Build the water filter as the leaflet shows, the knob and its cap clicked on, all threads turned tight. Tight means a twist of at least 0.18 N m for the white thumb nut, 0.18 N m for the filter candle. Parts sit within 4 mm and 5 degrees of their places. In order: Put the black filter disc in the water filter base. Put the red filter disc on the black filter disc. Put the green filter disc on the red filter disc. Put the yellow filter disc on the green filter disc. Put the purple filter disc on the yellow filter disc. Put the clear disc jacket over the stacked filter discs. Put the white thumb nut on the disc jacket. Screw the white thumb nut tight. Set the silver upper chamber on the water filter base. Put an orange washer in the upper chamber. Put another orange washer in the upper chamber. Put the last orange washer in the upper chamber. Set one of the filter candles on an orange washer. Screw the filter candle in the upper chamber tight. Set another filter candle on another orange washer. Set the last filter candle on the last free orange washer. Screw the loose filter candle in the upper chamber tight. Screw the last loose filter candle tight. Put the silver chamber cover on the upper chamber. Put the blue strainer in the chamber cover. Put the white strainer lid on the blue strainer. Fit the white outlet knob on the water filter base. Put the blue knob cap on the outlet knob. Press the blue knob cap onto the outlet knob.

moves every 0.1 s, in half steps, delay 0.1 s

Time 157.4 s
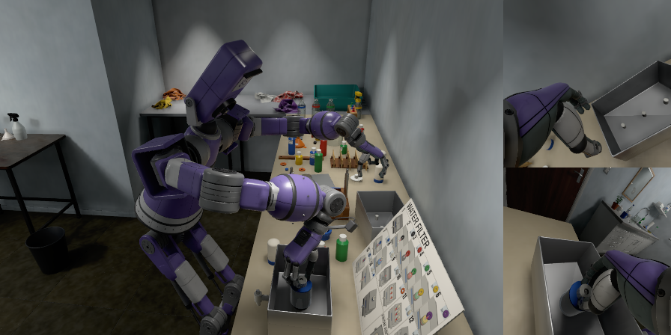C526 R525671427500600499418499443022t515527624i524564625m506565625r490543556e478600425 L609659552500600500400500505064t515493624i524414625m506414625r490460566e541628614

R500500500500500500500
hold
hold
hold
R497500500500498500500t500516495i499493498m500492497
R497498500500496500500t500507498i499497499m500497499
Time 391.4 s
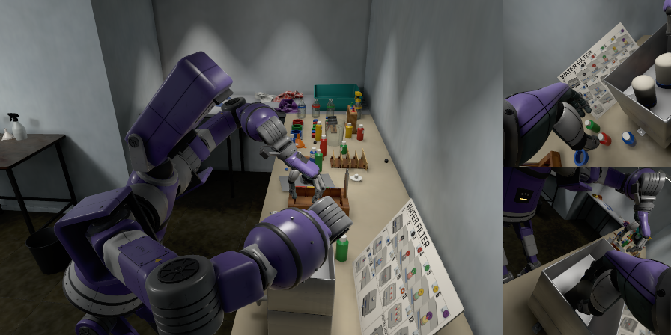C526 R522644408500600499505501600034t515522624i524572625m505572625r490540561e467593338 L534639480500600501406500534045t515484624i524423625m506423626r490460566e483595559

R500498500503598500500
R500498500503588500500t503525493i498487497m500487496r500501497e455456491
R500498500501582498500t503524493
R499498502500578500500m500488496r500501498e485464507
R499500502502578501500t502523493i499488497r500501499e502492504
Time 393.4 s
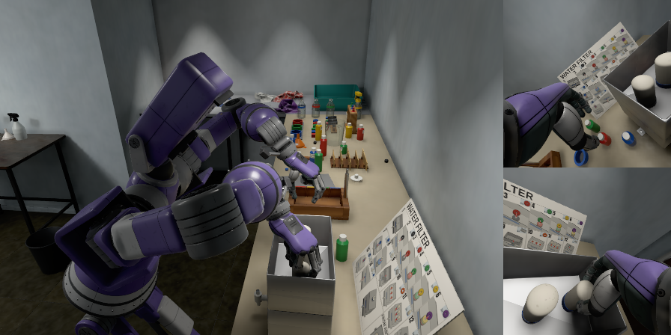C526 R522644409500600500568500427037t515520625i524572625m505572626r490543555e480576359 L534639480500600501406500534045t515484624i524423625m506423626r490460566e483595559

R500494500500446500500t500499500i500502500m500502500
R500490500500408500500t499498500i500502500m500503500e442518425
R498488499500390500500t499496500i500504500m500504500e425530411
R497488498500386500500t499496499i500502500m500503500e424542417
R498492499500394500500t500498500m500501500r500499503e433548429
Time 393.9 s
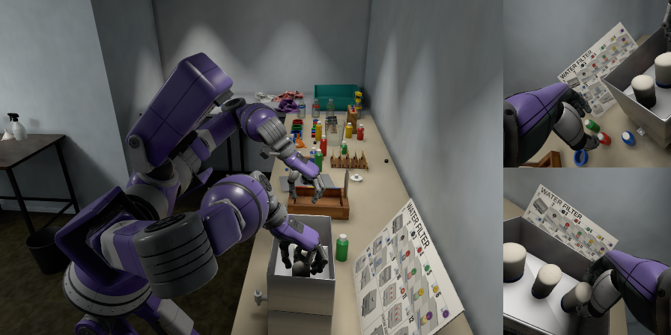C526 R521642409499600500600501496045t515516624i524576625m505577626r490543555e466582341 L534639480500600501406500534045t515484624i524423625m506423626r490460566e483595559

R500496500500398500500r500499505e449548447
R501500498500404500500i500501500m501500500r500499505
R501500498503408500500t500501500r500499505
R503500500503412500500r500499505
R503500500500410500500r500499505
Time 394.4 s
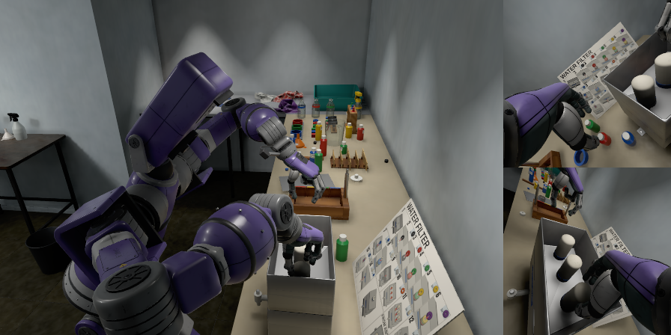C526 R522641408500600500567500575046t515516624i524577625m506577626r490541562e459593333 L534639480500600501406500534045t515484624i524423625m506423626r490460566e483595559

R500502500500406500500r500499503
R500502500500398500500r500499502
R500502500500390500500e569522541
R502504501500388500500
R502508501500388500500
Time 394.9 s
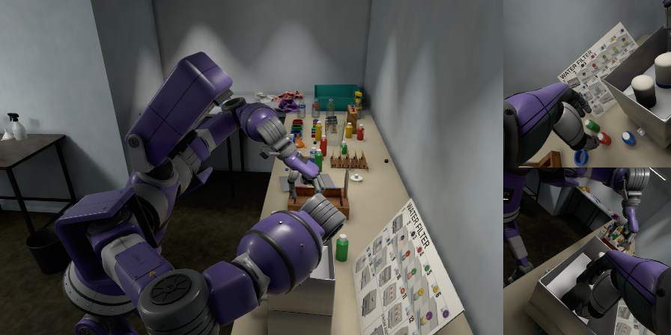C526 R522642408500600500478500597046t515516624i524577625m506577626r490540566e473600341 L534638480500600501406500534045t515484624i524423625m506423626r490460566e483594559

R500514500498386499500e576514570
R500514500498386499500e569504575
R499510502498420499500e549496559
R500502503497466500500e521494529
hold
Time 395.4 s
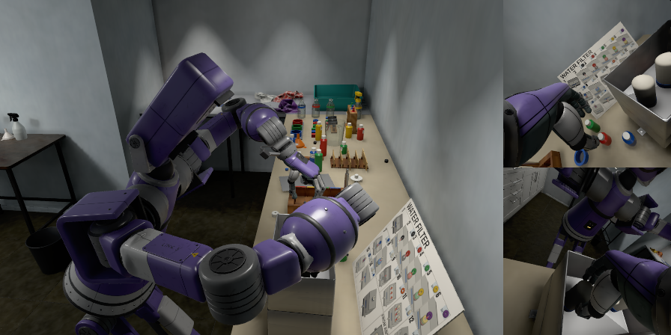C526 R522644409500600501415499553046t515516624i524577625m506577626r490540566e487602355 L534638480500600501406500534045t515484624i524423625m506423626r490460566e483595559

R500502497498498499500
hold
R500500500t500501500i500499500m500498500
R500500500500502500500t500507500i500493500m500493500
R500500500500504500500t500508500i500492500m500492500
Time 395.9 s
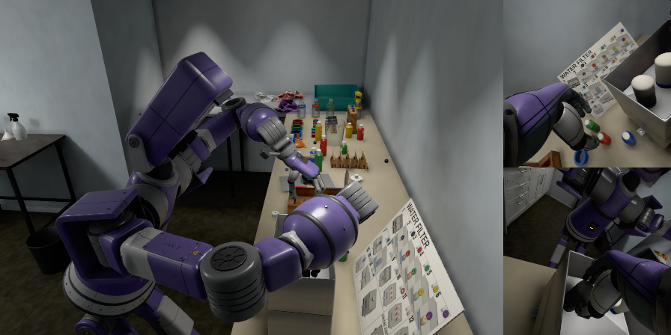C526 R522644409500600501415500553042t515518624i524576625m506575626r490540566e487602355 L534639480500600501406500534045t515484624i524423625m506423626r490460566e483595559

R500500500500510500500t501512498i499494499m500494498r500500499
R500502500500520500500t502524493i498490497m499489495r500500497
R501502498500550500500t504537486i498483495m499483492
R500500500500590500500t504537486i498482495m499483493r500500497e448498439
R498500499500610500500t504537486i498480495m500481493r500500497
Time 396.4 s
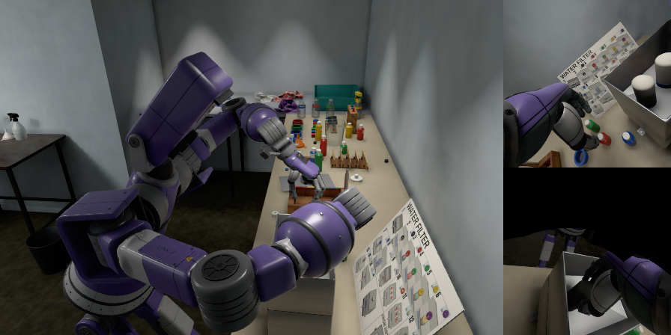C526 R522645409501600500441501581034t515523624i524572625m506572624r490540563e481602348 L534639480500600501406500534045t515484624i524423625m506423626r490460566e483595559

R498498499500618500500e418488428
R500498500502614501500r500500497
R500500500503608500500r500500497e428478452
R500498500501594498500
R499498502503570500500r500501497
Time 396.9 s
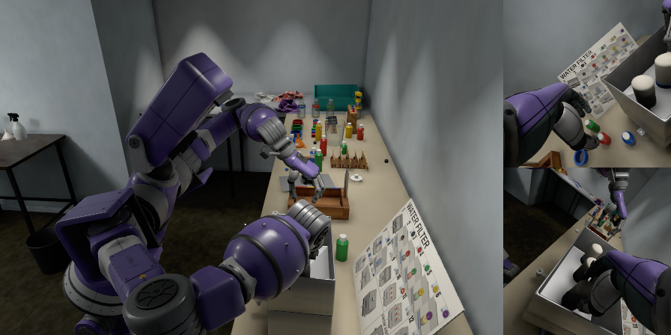C526 R522645408500600499537501593034t515523624i525572625m507572625r490540559e463597334 L534638480500600501406500534045t515484624i524423625m506423626r490460566e483595559

R499498502503554500500
R500498500500548500500e483480496
R500498500500546500500r500501499
R500498500500546500500
R500498500502546501500e498478506
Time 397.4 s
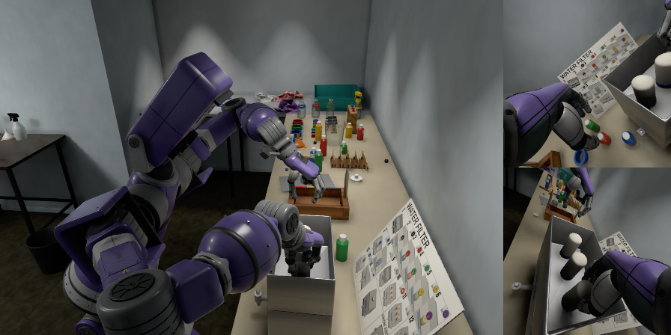C526 R521645408500600500574500567034t514523624i525572625m507572625r490542556e459593332 L534639480500600501406500534045t515484624i524423625m506423626r490460566e483595559

R500498500502546501500r500502499
R500498500500548500500
R500498500500548500500
R502498501500546500500
R500498500500546500500
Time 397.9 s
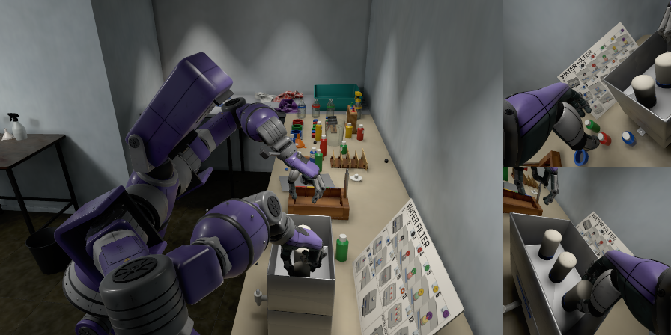C526 R521645409500600500596500529034t514523624i525571625m507572625r490544555e461588335 L534639480500600501406500534045t515484624i524423625m506423626r490460566e483595559

R500498500500546500500e523476523
R500498500500548500500
R500498500500548500500t508537485
R500498500500548500500
R500498500500540500500t512536486i496483495m498481493
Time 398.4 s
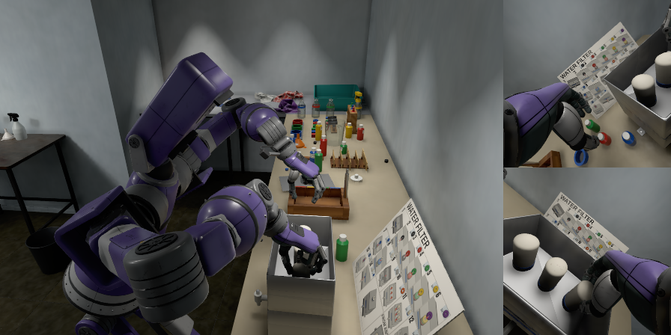C526 R521645409500600500599500487033t509523624i525570625m507573625r490544555e468583342 L534639480500600501406500534045t515484624i524423625m506423626r490460566e483595559

R500498500500528500500
R500498500500520500500t515535487i496484495
R500500500500496500500
hold
R500500497500498500500t516536487m499482494
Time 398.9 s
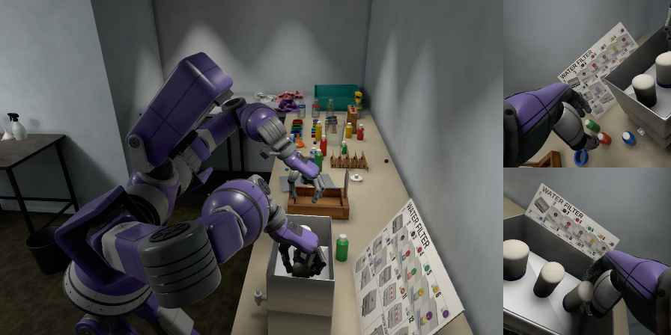C526 R521645409500600500598500479033t509523624i524570625m506572625r490544555e470583344 L534639480500600501406500534045t515484624i524423625m506423626r490460566e483595559

hold
Rt516536487
Rt513528492i498488497m500486496
Rt504510499i499496499m500495499
Rt499500500i500501500m500501500
Rt500499500m500501500
R500500500t501499500i500502500m500502500
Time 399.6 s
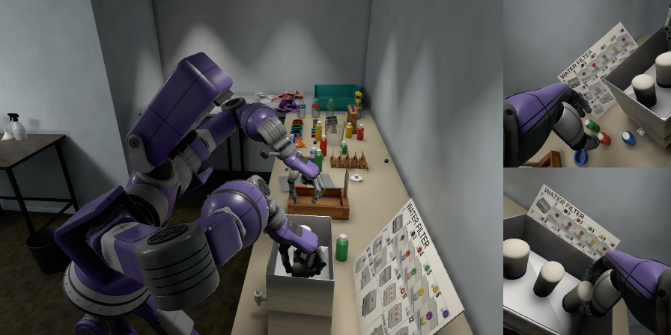C526 R521645409500600500598500479037t508521624i525571625m506573625r490544555e470583344 L534639480500600501406500534045t515484624i524423625m506423626r490460566e483595559

Rt501498500i500502500m500502500
Rt502494500i499506500m500506500r500499502
Rt504494500m500504500r500498506
Rt504497500i499503500m500502500r500497506
Rt504500500m500499500r500498507
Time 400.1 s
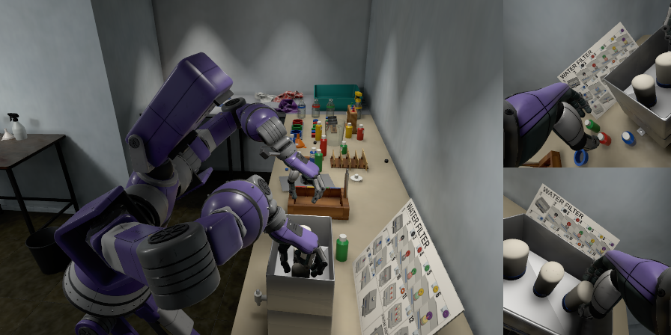C526 R521645409500600500598500478048t511515624i524577625m506579625r490542559e470583344 L534639480500600501406500534045t515484624i524423625m506423626r490460566e483595559

Rt502502500r500499505
Rt502502500
Rm501499500r500500502
hold
hold
Rr500500501
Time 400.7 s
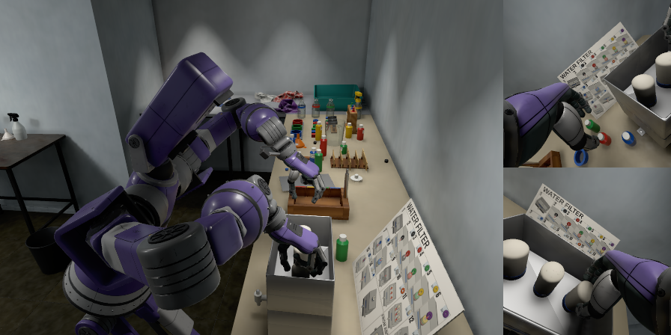C526 R521645409500600500598500478045t515517624i524577625m507577625r490540566e470583344 L534639480500600501406500534045t515484624i524423625m506423626r490460566e483595559

hold
R500502500
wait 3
R500466500 L516506533500488500500t500505500i500494500m500494500
R500434493 L533512567500474500500t500511500i500489500m500489500
R501424467500496500500e453480477 L546518595500464500500t500512500i500488500m500488500
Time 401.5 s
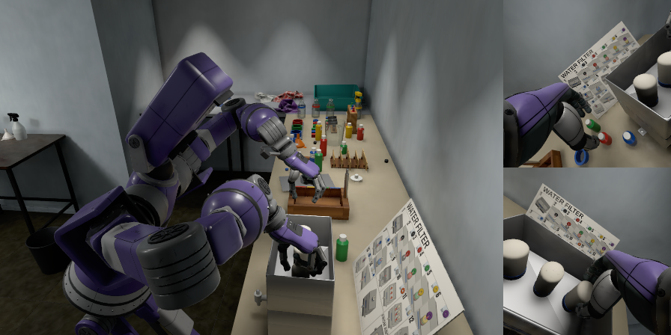C526 R521640409500600500598500478045t515517624i524577625m507577625r490540566e468580344 L536639485500600501404500528050t515485625i524420625m506420626r490460566e480598561

R500434434500494500500e430498454 L552522607500458500500
R500464402500492500500e419528441 L554522611500456500500
R500490381500490500500e411552435 L558524616501454498500
R500504381499488502500e415560443 L557524613501454498500
R500504388499490502500e424550459 L555520607501458498500
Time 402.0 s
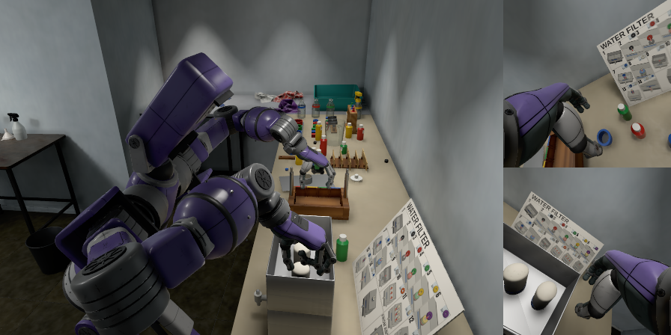C526 R522629386500600501599500485045t515517624i524577625m507577625r490540566e447589329 L551645514500600500401500489070t515496624i524411625m506410626r490460566e473604566

R501506411500492500500 L543516586501466498500
R500504434498494499500 L532514566501474498500
R500502466 L516506533
L506502512500496500500
R500498500500500500500
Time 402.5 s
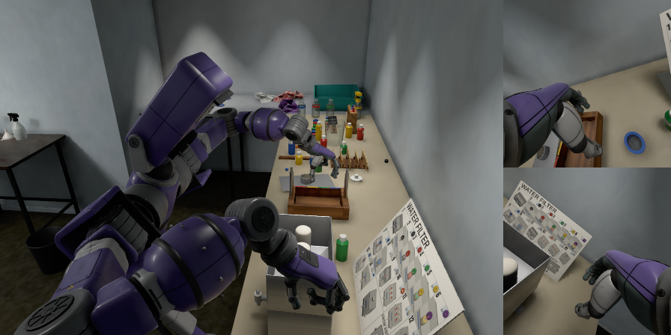C526 R522630368500600500600500491045t515517624i524577625m507577625r490540566e438595325 L559649532500600500406500467071t515496624i524411625m506410626r490460566e473605567

hold
hold
B498503498
B493508494
B488514489
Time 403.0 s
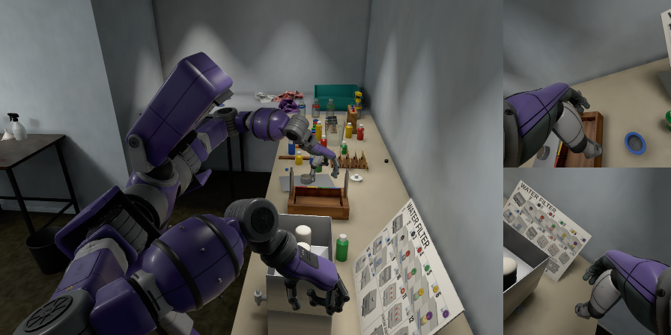C526 R521630368500600500599500490045t515517624i524577625m507577625r490540566e436595326 L559649532500600500406500467071t515496624i524411625m506410626r490460566e473605568

B483519485
B479524482
B476529479
B473532477
B471535474
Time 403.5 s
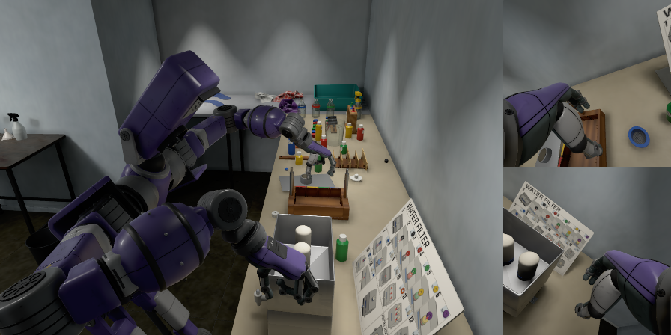C526 R506630377500600500599500483045t515517624i524577625m507577625r490540566e418595341 L556649537500600500403500474071t515496624i524411625m506410626r490460566e472605579

B470536473
R500500500 B469537472
B469536473
B470536474
B472535474
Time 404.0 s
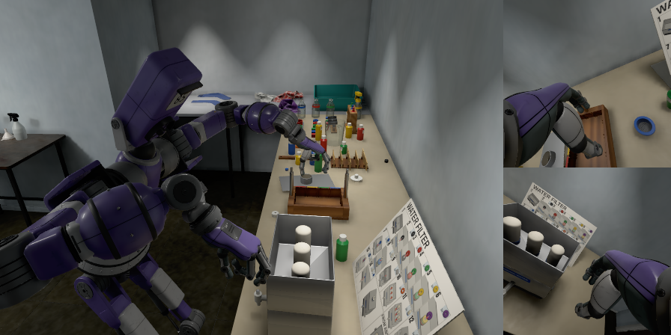C526 R485630391500600500596500473045t515517624i524577625m507577625r490540566e395595364 L551649546500600500401500484071t515496624i524411625m506410626r490460566e473605595

B474531476
B477527480
B481522484
B485518487
B490512490
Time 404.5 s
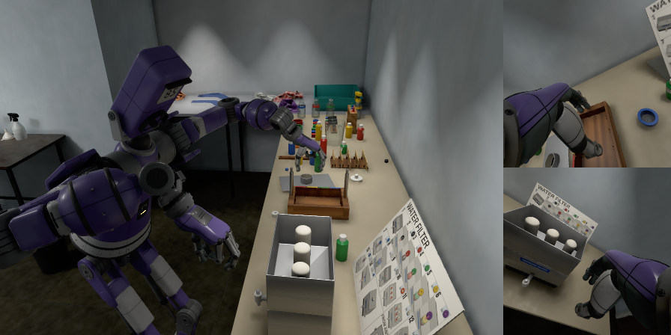C526 R472630403500600500594500466045t515517624i524577625m507577625r490540566e380595382 L549649552500600500400500491071t515496624i524411625m506410626r490460566e475605607

B494506495
hold
hold
hold
hold
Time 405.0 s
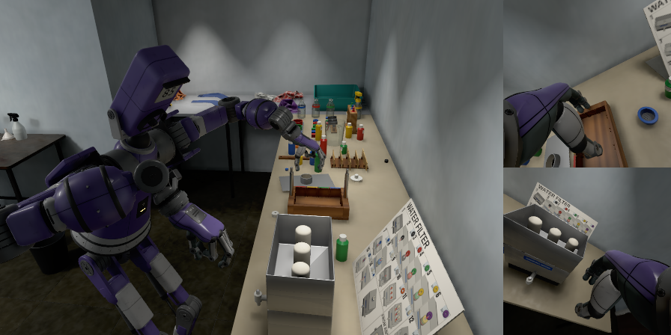C526 R471630403500600500594500465045t515517624i524577625m507577625r490540566e379595384 L549649552500600500400500492071t515496624i524411625m506410626r490460566e475605608

hold
hold
hold
L500468500
L501442508
L505460542
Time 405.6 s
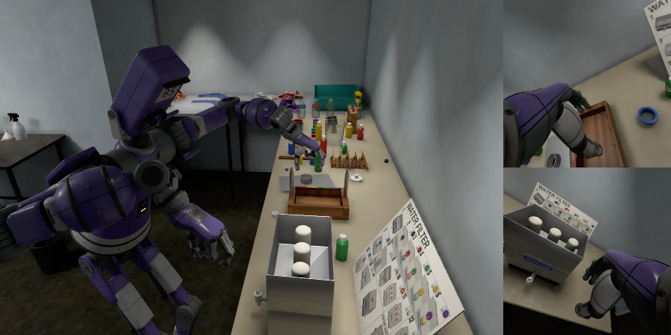C526 R471630404500600500594500465045t515517624i524577625m507577625r490540566e379595384 L549644552500600500400500492071t515496624i524411625m506410626r490460566e475604608

L510496580
L515528601
L516546606
L515554608
L515556608
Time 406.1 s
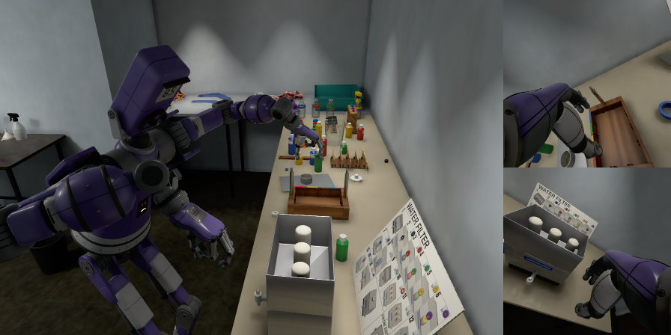C526 R471630404500600500594500465045t515517624i524577625m507577625r490540566e378595384 L552648575500600499400500492071t515496624i524411625m506410626r490460566e464611616

L514554610
L513554607
L514554605e482518505
L514554605
L514554605
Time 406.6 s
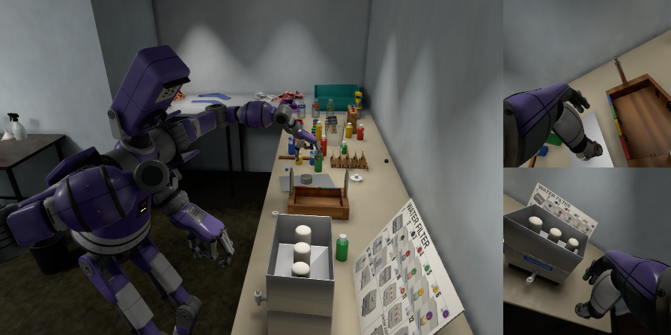C526 R471630404500600500594500465045t515517624i524577625m507577625r490540566e379596384 L556663604500600499400499492071t515496624i524411625m506410626r490460566e458616618

L514556602
L510570583
L508580555
L505574528
L501558508
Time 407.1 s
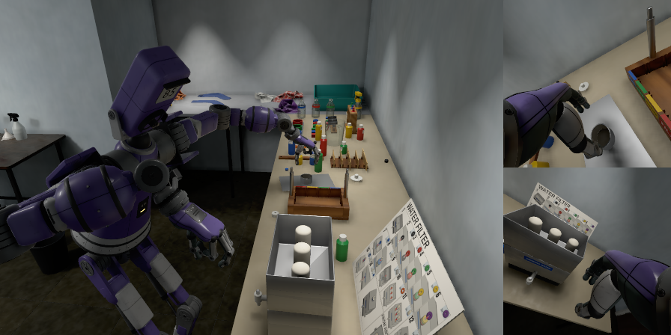C526 R471630404500600500594500465045t515517624i524577625m507577625r490540566e379595384 L558681626500600499400500492071t515496624i524411625m506410626r490460566e463615616

L500532500
hold
L500502500500498500500
hold
hold
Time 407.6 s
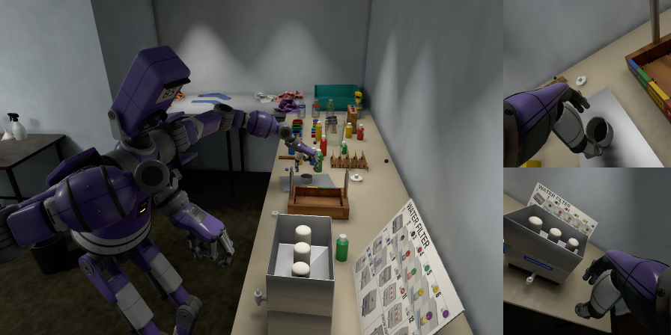C526 R471630404500600500594500465045t515517624i524577625m507577625r490540566e379595384 L558687626500600500400500491071t515496624i524411625m506410626r490460566e465615615

L501522498
L501546498
L500554500503502500500
L499544502
L499526502500500500500
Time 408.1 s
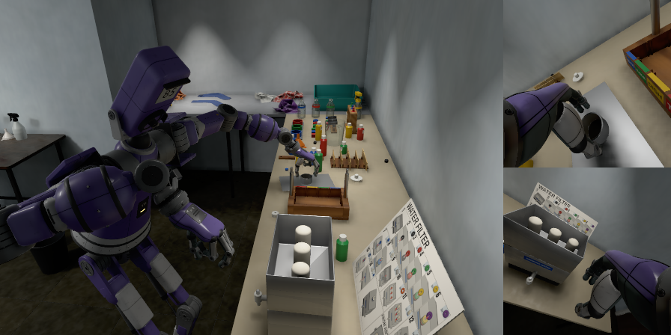C526 R471630404500600500594500465045t515517624i524577625m507577625r490540566e379595384 L558696626500600501400500492071t515496624i524411625m506410626r490460566e469616612

hold
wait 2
L500500500
Lt500497500i500503500m500503500
Lt500492500i500509500m500508500
Lt500488500i500512500m500512500
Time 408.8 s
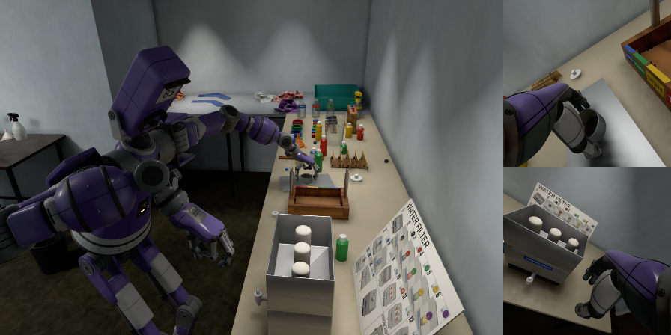C526 R471630404500600500594500465045t515517624i524577625m507577625r490540566e379595384 L558698626500600500400500492068t515495624i524412625m506412626r490460566e470616612

Lt500489500i500512500m500512500
Lt500489500i500505500m500510500
Lt500496500i500502500m500502499
Lt501483498i499506499m500506498r500499498
Lt502472494i499512498m500512496r500500497
Lt502469493i498514498m500514496
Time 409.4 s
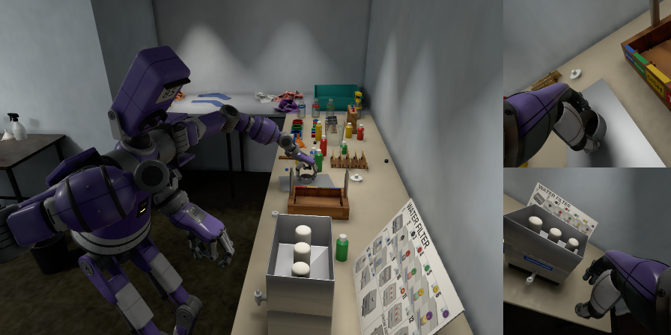C526 R471630404500600500594500465045t515517624i524577625m507577625r490540566e379595384 L558698626500600500400500492049t515485625i524422625m506421625r490459564e470616612

L500490500t502468492i498518497m500517495r500500497
L500478500t502468492m500518495r500500497
L501456498
L500434500r500500497
L500408500
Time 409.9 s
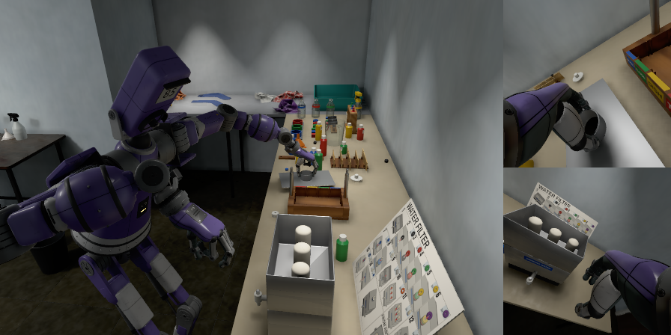C526 R471630404500600500594500465045t515517624i524577625m507577625r490540566e379595384 L558689626500600500400500492048t515485625i524423625m506422625r490460560e466615615

L500388500
L501376498t502467491m500516495r500499498
L500372497
L500370490
L496380475500502500500r500499499
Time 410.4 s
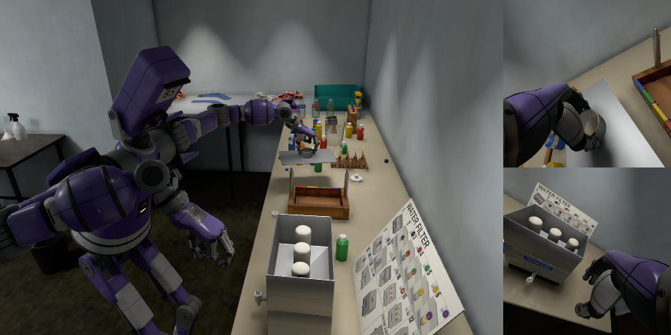C526 R471630404500600500594500465045t515517624i524577625m507577625r490540566e379595384 L558657626500600500400500491048t515485625i524423625m506422625r490459557e460613618

L490404437500516500500
L484438401499528502500
L480464381499534502500r500499499
L479474373500534500500
L478480370500534500500
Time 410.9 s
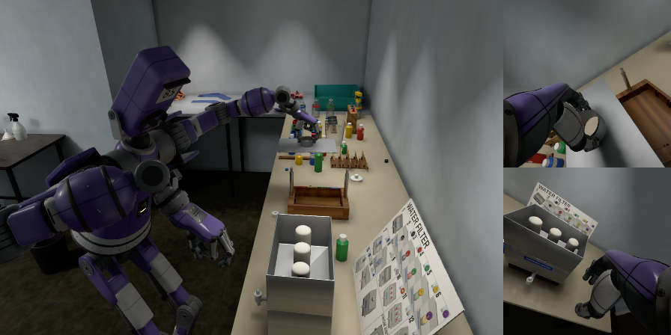C526 R471630404500600500594500465045t515517624i524577625m507577625r490540566e379595384 L554641601501600501401500514048t515485624i524423625m506422625r490457556e460612618

L477482372499534502500
L478480370499534502500
L481480374499532502500
L477480372499532502500
L477480372497534500500
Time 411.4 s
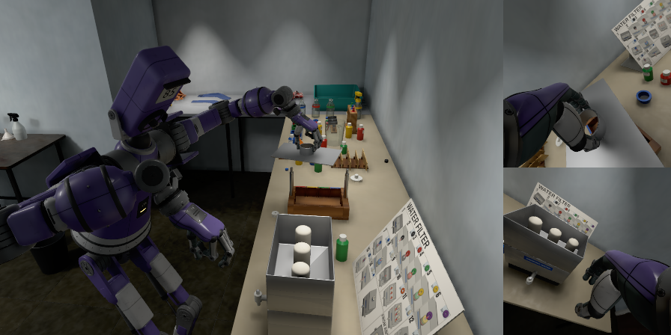C526 R471630404500600500594500465045t515517624i524577625m507577625r490540566e379595384 L548636566500600501410500543048t515485624i524423625m506422625r490457556e466609614

L478480377497532500500e541478470
Re496494502 L479480373500532500500e547470464
L478480375500532500500
L478480375500532500500
L478478375497532500500
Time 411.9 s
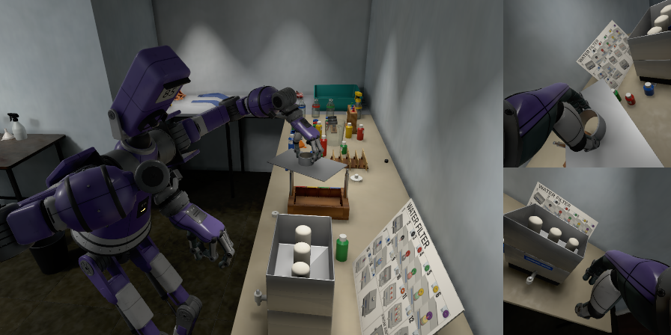C526 R471630404500600500594500465045t515517624i524577625m507577625r490540566e378595384 L543631533500600501427500568048t515485624i524423625m506422625r490457556e479603604

L479480373497534500500
L479478373500532500500e552472429
L478480377500530500500e547470426
Re501506498 L478478375498532499500e544470416
L478480377498532499500e540476411
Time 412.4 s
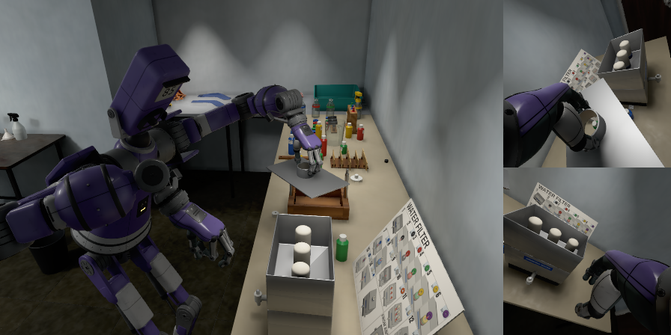C526 R471630404500600500594500465045t515517624i524577625m507577625r490540566e378594384 L537625499500600500450500587048t515485624i524423625m506422625r490457556e493595584

L478480375500532500500t504467492e538480400
L479476376498532499500e531482397
L478480377498532499500e525484388
L478482377500532500500e515488384
L478478377500532500500e505490377
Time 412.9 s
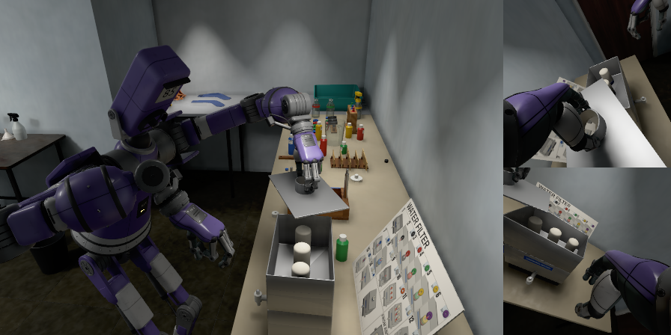C526 R471630404500600500594500465045t515517624i524577625m507577625r490540566e379595384 L532620465500600501479499598048t516485625i524423625m506422625r490457556e501591554

L476478374497532500500e496492366
L478482375498532499500e482496358
L480484379498530499500e464496353
L481506394498526499500
L486538422500520500500t501467491i499517497m499516496
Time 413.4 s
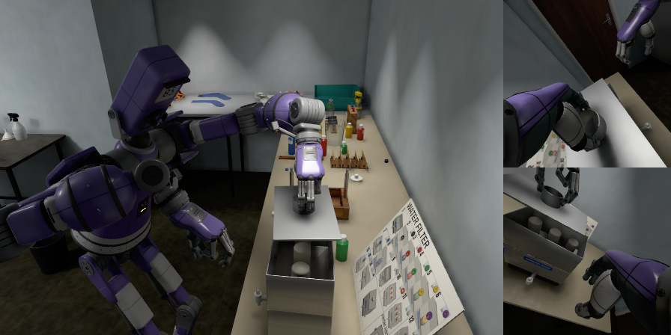C526 R471630404500600500594500465045t515517624i524577625m507577625r490540566e379595384 L526618432500600500508500600048t516485625i524423625m506422625r490457556e495590516

L494552457
L500554486
L503532502
L502510504498500499500
hold
